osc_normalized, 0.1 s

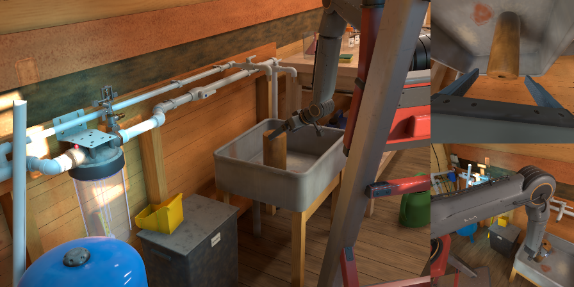R 741 115 697, 71 34 -62, -43 90 1, 128. Camera -871 644 1372, 91 -13 -39, -16 -98 -6

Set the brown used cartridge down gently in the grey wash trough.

[-0.061, -0.030, 0.108, 0.000, 0.000, 0.000, -1.00]
